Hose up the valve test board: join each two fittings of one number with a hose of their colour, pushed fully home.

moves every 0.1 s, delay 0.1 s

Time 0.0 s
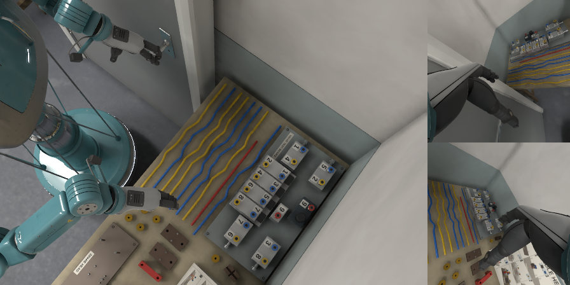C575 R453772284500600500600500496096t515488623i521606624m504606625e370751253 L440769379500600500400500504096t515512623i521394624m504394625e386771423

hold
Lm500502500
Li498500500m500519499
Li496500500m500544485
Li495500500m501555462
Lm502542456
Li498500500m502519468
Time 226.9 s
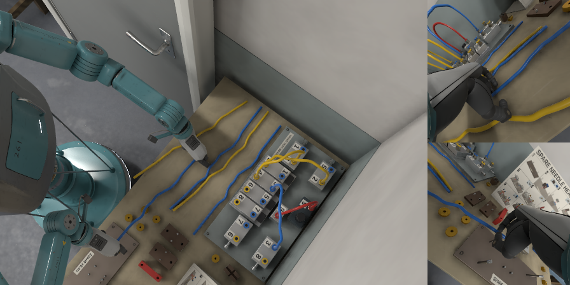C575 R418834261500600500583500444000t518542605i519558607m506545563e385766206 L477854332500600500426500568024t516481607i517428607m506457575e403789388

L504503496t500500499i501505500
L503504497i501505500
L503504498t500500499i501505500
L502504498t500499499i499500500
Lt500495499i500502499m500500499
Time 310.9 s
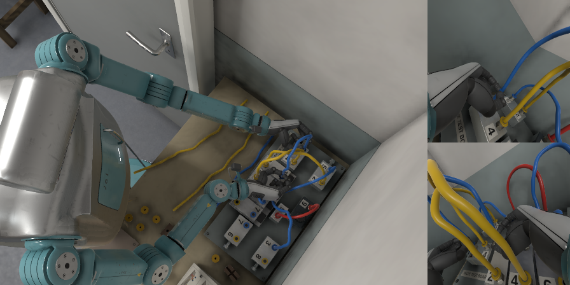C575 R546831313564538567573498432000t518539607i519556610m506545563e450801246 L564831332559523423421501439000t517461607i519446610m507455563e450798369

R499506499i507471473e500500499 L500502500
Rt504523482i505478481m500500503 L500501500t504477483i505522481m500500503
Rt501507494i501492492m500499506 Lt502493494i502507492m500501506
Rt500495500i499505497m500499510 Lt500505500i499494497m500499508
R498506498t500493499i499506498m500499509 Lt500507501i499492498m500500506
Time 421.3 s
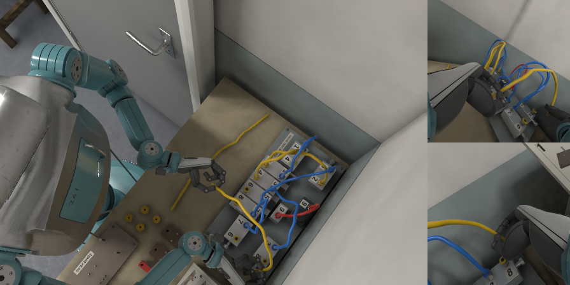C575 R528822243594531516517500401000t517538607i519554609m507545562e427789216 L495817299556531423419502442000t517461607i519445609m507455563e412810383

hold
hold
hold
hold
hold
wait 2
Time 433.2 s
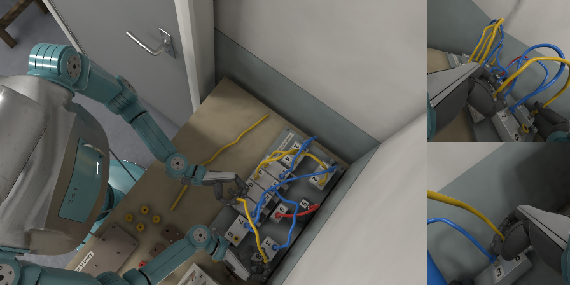C575 R533829249596522520520500402000t519536606i519554607m507544569e428792229 L512829290552522417415500447000t518464606i519446607m507457571e421810370

Rt502518489i504483489m500500497 Lt502480487i504518487m500500497
Rt502521487i504481487m500500497 L500508500t503477485i505520485m500500497
Rt502523485i505479485m500500497 L500508500t503475483i505522483m500500497
R500508498t503527481i506476481 L500509500t504473480i506525480m500500497
R500513496t503527480i506475480m500501498 L501513499t504473481m500499498
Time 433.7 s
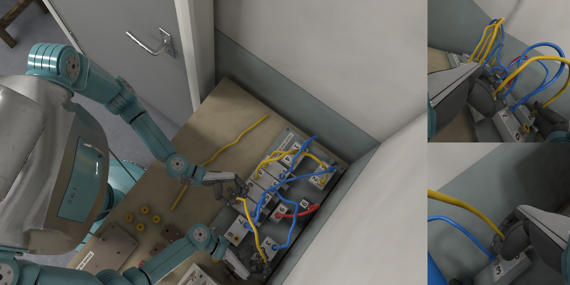C575 R533830249596522520521500402000t519537605i519554606m507544564e428793230 L512830290552522417415500447000t518463605i519446606m507456566e420811370

R500518495 L501517498i506525481m500499498
R500521496t503527481i506475481 L500520497
R499522496t503526482i506475482 L500522498i506524482m500499499
R499520495 L501517500
R498517494 L501516502
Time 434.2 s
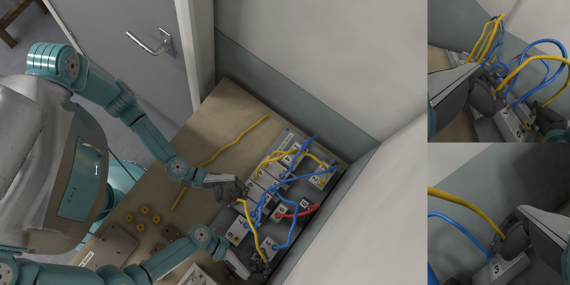C575 R534832249596521520521500402000t519537604i519554605m507545563e429793233 L512832289552521417415501447000t519462603i519446605m507455563e420811367

hold
R498516495i506476482 L500516502500499501500
Rt503527482 Lt503474483
hold
hold
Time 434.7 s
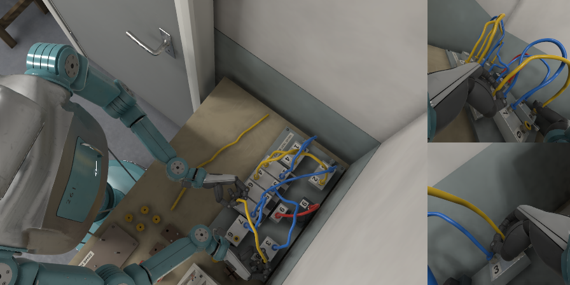C575 R534832249596521520521500402000t519537604i519553605m507545563e429793233 L512832289553521418416501446000t519462603i519446605m507455563e420811366

R498508496 L500508503i506524483
R498501497 L500500503
R498498498 L500498503500500501500
R498497499 L499496503
Rt503527481i506475481 Lt504474481i506525481
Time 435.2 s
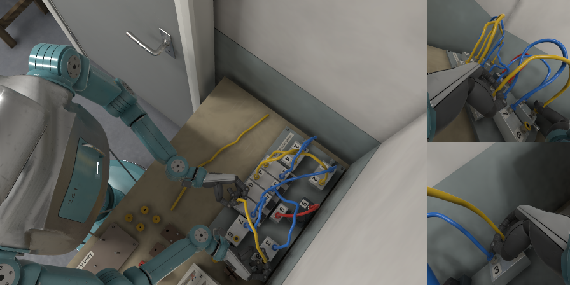C575 R534831249595523520521500402000t519537605i519554606m507545563e428793230 L512831289552523418415500447000t518462604i519445606m507455563e420811369

R499499499i506475480
Rt503527480 Lt504473480i506525480
hold
hold
R499501500 L500501501
R499502500 L500502501
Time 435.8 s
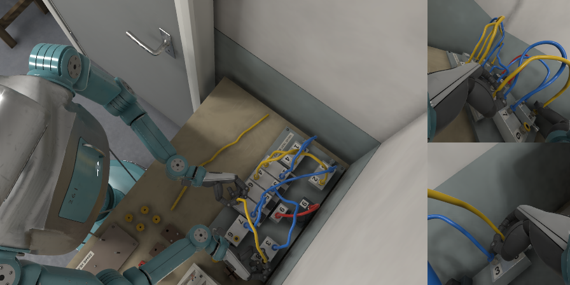C575 R533831249595522520520500402000t519537605i519554607m507545563e428793230 L512831289552522418415500447000t518462605i519445607m507455563e420811369

Rt502520487i504482487m500499503 Lt503480487i504518487m500501503
Rt500506498i501498497m500498507 Lt501495498i501503497m500502507
Rt499493502i499510501m499499507 Lt499508502i498491501m499501507
Rt499490503i498512501m499500506 Lt499510503i498489501m499501508
Rt499489503i498512501m500500506 Lt499511503i498488501m500500503
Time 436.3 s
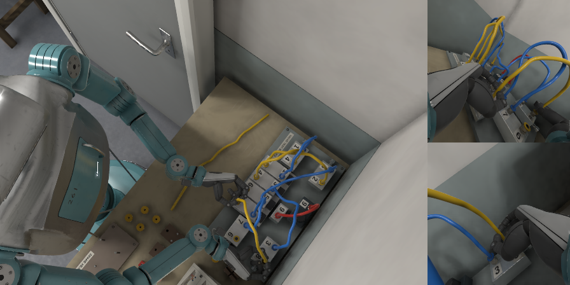C575 R533831249595522520521500402000t518536605i519556607m507543568e428793230 L512831290552522418416500446000t518464605i519443606m507457568e420811369

Rt499495500i499506501m500499503 Lt499505500i499495500m500500502
Rt500500499i500501500m500500502 Lt500501499i500499500m500500502
R499499500m500501501 L499500501t500499499
R493496498 L495498507i500501500
R485491497499500500500i500499500m500500501e492501479 L490496515
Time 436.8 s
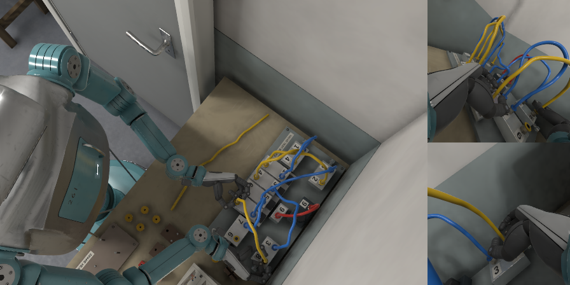C575 R533831249595522520521500402012t518528607i518567608m506543574e428793230 L512831290552522418415500447012t517472607i517433608m506457573e420811369

R484484497496496499500 L487495518505497497500
R488477498492492498500 L487495517510495495500
R493473499490490499500 L489496513512495494500
R497474500491491499500 L491497510511495495500
R500484501495494499500 L495499505506497497500
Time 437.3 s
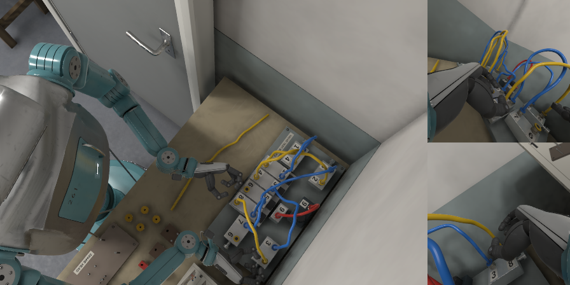C575 R527822248594523526529490405011t518528607i518566608m506543574e423792216 L506829298558528423419511443012t517472607i517434607m506457574e414811376

L498500502502499499500
R500499500
R500500500
B499500500
B492501502
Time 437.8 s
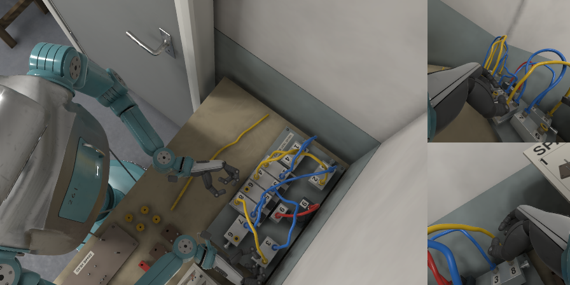C575 R526817248592524530534486407011t518528607i518566608m506543574e423790212 L505829300561531427421517441012t517472607i517434607m506457574e412811376

B479503506
L498499500 B465506510
B453508513
B446508515
B443508516
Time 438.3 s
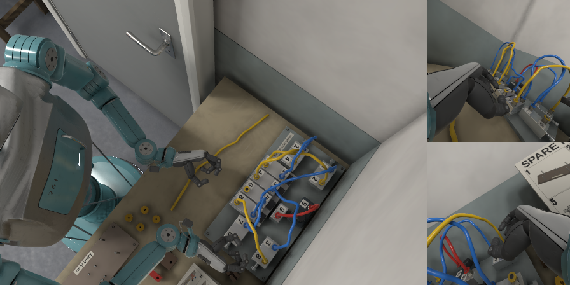C575 R512818259591524533537486408011t518528607i518566608m506543574e412791219 L489829310563531429423517439012t517472607i517434607m506457574e397811382

B445508516
B450507515
B460506512
B473504508
B487502504
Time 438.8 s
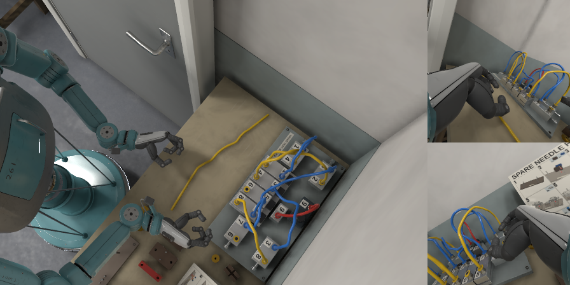C575 R488817275589524538542486410011t518528607i518566608m506543574e390791230 L462829324567531432426517435012t517472607i517434607m506457574e365811392

hold
hold
hold
hold
hold
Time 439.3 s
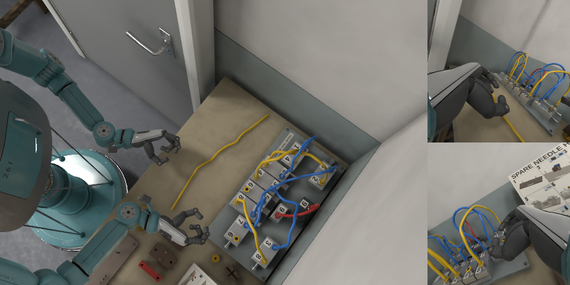C575 R487818276589524539542486411011t518528607i518566608m506543574e387791231 L461829325567531433426517434012t517472607i517434607m506457574e362811393

hold
R499503500494494499500 L500500502505498498500
R497505501488489499500 L500499503511496496500
R496506501486486499500 L500500503514495495500
R497506502487485499500 L501500503513496494500
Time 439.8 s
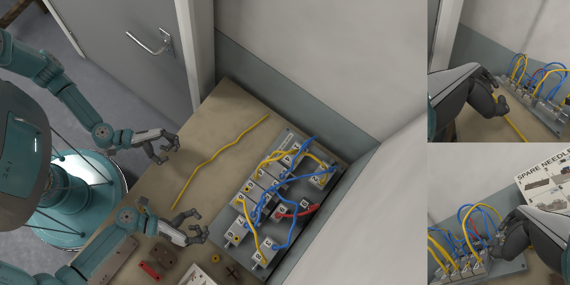C575 R486819276585528545551476417011t518528607i518566608m506543574e387790228 L461829326571535438430526434012t517472607i517434607m506457574e362811392

R497506501487485499500 L501500504513496494500
R496506501487485499500 L502500503513496493500
R495505502487485499500 L502499502514497493500
R495505503487485500500 L502500502513498493500
R496505503487485500500e504486488 L502500502513498493500
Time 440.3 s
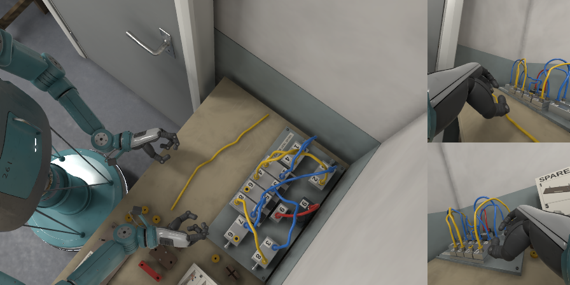C575 R483823278571539558570458442011t518528607i518566608m506543574e386785221 L462829328579539452438550439012t517472607i517434607m506457574e363812390

R496505503488485501500 L503501502513499493500
R495504502488484502500 L503501502514500492500
R494504503488484502500 L503501502514500492500
R494505505488484503500 L504501502513501492500
R494505505489484504500t500499500 L505501501513502492500
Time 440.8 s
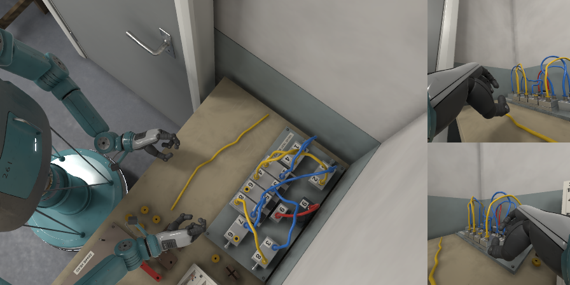C575 R480826280553554565583450475011t518528607i518566608m506543574e387778215 L464829330585538463448571453012t517472607i517434607m506457574e366811389

R493505505489484504500 L506501502514503492500
R493505506489484505500t499498500i499502500 L506501502515505492500t500502500i500499500
R492506507489485507500 L507501502515507492500
R491506508490486508500t499498500i499503500e513479501 L508501502515509493500t500503500i500497500
R490506508490488509500t500498500i500502500 L508501501515510495500
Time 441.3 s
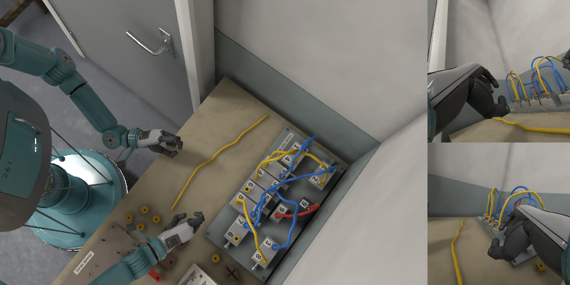C575 R475829283528572564590457509014t517527607i517568608m506543574e390772213 L467830331587534465457588479014t517474607i517433608m506457574e371809393

R490506508490490510500t500497500i500502500 L509501501515512496500t500502500i500497500
R489507509491493511500t500497500i500502500 L509501501514513499500t499503500i499498500
R489507510492496512500i500502500e503498502 L510500501514514501500i499498500e519484523
R488506510492499512500t500497500i500503500e490521499 L510500501514514504500t499503500i499497500e519482523
R488506508492502511500e487526500 L510500500513513506500e518482521
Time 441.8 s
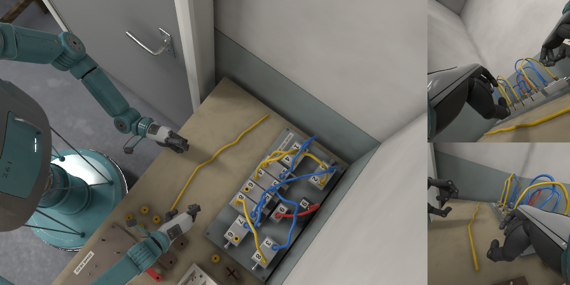C575 R469834288504584554594479527019t517523607i517571608m506543574e396763215 L472830331579542456460591513019t516477607i517429608m506457574e380803402

R491506505492506509500t499497500i499503500 L509500499513513508500t500503500i500497500
R491506506492508509500 L508500499513512509500
R492505506492510508500t499497500i499503500 L509499500512511511500t500503500i500497500
R492505506492511507500 L508500499512510512500
R493505506492511506500t500497500i500503500 L508500498512508512500t499503500i499497500
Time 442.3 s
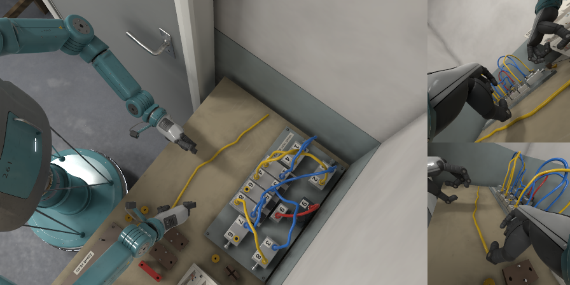C575 R463837290495591541599498516025t516519607i516575608m506543574e392773216 L476831330561564453452577542025t516481607i517425608m506457574e389794411

R493504505492511505500t500499500i500501500 L507500497512508511500t500501500i500499500e493513486
R493504505492512504500t500497501i500502500 L505500496512508512500t500503501i500498500e491518477
R493505505491514504500t500499500i500501500 L505502498513506513500t500501500i500499500e502509480
R494505505491514503500t499497501i499503501 L507503500514504514500t499503502i499497502e515497486
R495504505490515503500t500500499i500500499 L507503499514504514500t500500499i499500500e522491488
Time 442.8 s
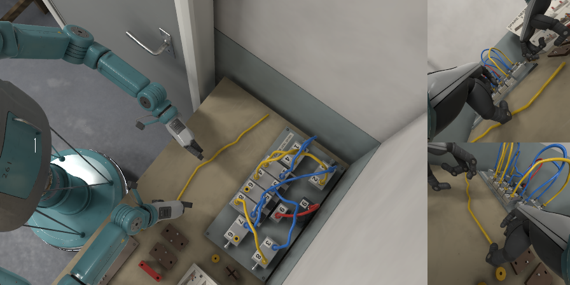C575 R460839293495596528599507492029t516516607i516577608m506543574e394777222 L479832329538585463444553564029t516484607i516422608m506457574e389797405

R495504505490515502500t499497503i499503503 L506502498514504514500t499503503i499498503
R495505504489515501500t500498502i500501502 L505502497514503514500t500502502i500499502
R495505504489516501500t499497504i499503504 L506502497514502514500t499503503i499497503
R496505504489516500500t500498502i500501502 L505503496514502514500
R496506504490514500500 L505504497514501513500i500499501
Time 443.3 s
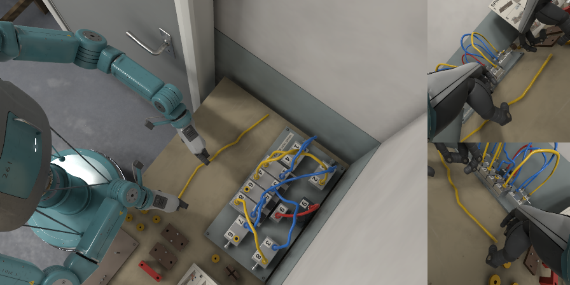C575 R457842294498599511593506463034t515513610i515581611m506543574e397780234 L481834329513598485439520577034t515487610i515419611m506457574e401790398

R497508503491512500500 L504507497512501511500
R498507502493509499500 L502506498508501507500
hold
L500500500501500500500
hold
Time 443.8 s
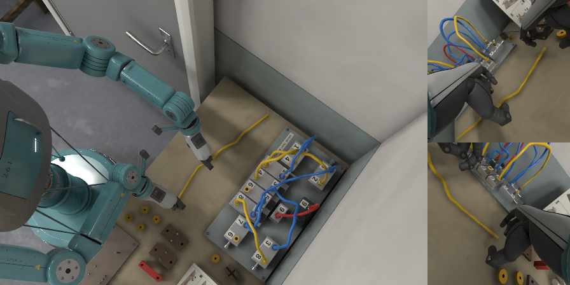C575 R456844295500600500586500449035t516512611i515581612m506543574e399783245 L482836329500600500439500579035t515488611i515419612m506457574e410784389

hold
R503508505500499500500e502498506
R507518512500498500500t500501498i500499498
R507520511500498500500t500502500i500498500
R503516506t500501499i500500499
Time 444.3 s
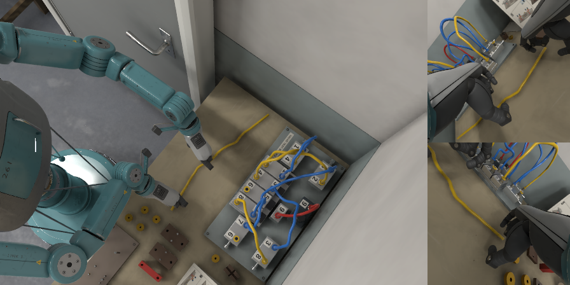C575 R458849298500600500587500451034t516513610i515580611m506543574e399783248 L482836329500600500439500579035t515488611i515419612m506457574e410784389

R501510501t500503498i500498498
R500506500t500504500i501496499m500500499
R501504499t500502497i500498497m500501500
R502503499t501504498i501497498
R504502498t501505497
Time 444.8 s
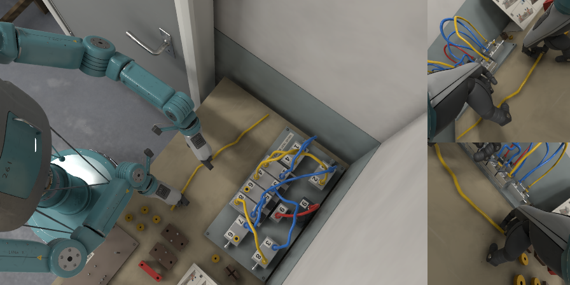C575 R459854298500600500587500451029t516517608i516577609m506544574e399785251 L482836329500600500439500579035t515488611i515419612m506457574e410784389

R504502498t501504499i501496500
R505502497t501504500i501495500m500499500
R505502497t500504500i500494500
R506501497t501508500i500495500
R506502497t501508500i501495500
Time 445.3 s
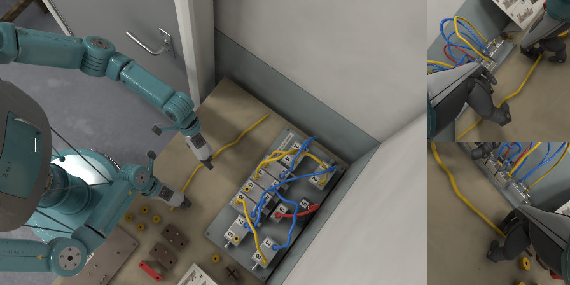C575 R462855297500600500587500451017t517524607i517569608m506543574e399784252 L482836329500600500439500579035t515488611i515419612m506457574e410784389

R505502497t501508499i501495500
R504503498i500495500
R503503498t500499500i500496500
Rt500499501
Rt500500501
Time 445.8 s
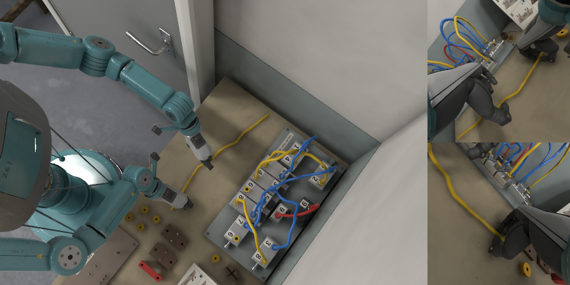C575 R463855296500600500587499451007t518531606i518562607m506543574e399784252 L482836329500600500439500579035t515488611i515419612m506457574e410784389

Rt500499500i500498500
Rt501504498i501494498m500500497
Rt501509496i502490496
Rt501510496i502491496m500500497
Ri501493498m500500497
R499501500t501506498m500500497
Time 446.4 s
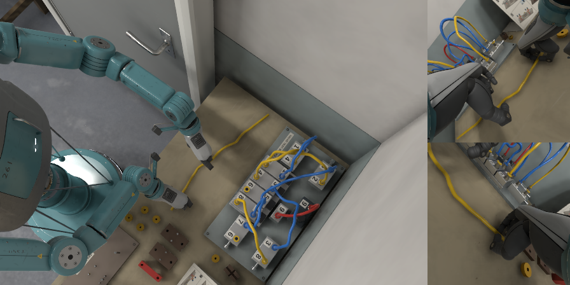C575 R463855296500600500587500451000t518537604i519556605m506543571e399784252 L482836329500600500439500579035t515488611i515419612m506457574e410784389

Rt501506498i501493498m500500497
Rt500508497i501492497m500500497
Rm500500497
Rt501509496i502491496m500500497
R499501500t502518490i504483490m500501498
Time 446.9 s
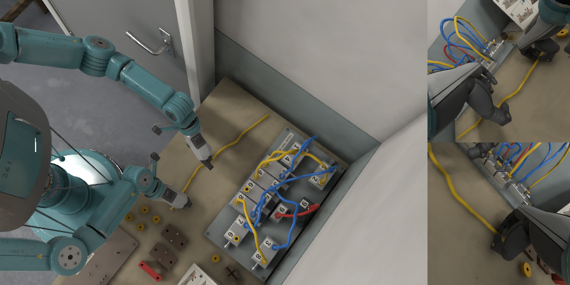C575 R463855296501600500587499451000t518537605i519555606m506543566e399784252 L482836329500600500439500579035t515488611i515419612m506457574e410784389

R499499500t504526481i506476481
R500494500t504526480i505475480m500501499
R500488499t504527479i506475479m500501498
R496481497 L500502501
R489476494t504528478i506474478e503493480 L501505502
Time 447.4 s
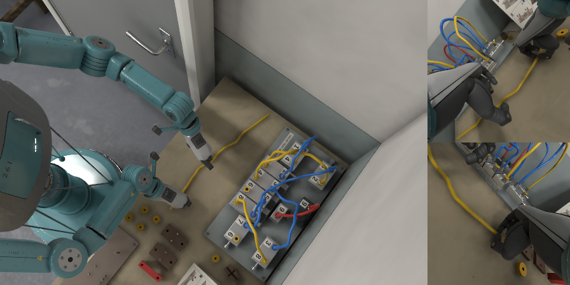C575 R463851296500600500587500451000t518538606i519554607m506545563e399783251 L482836329500600500439500579035t515488611i515419612m506457574e410784389

R480475489e500493471 L501507502
R470476484 L501508502
R462479479500500501500t505528477i507473476 L501508502
R458483476 L501507502
R456487475 L501506502
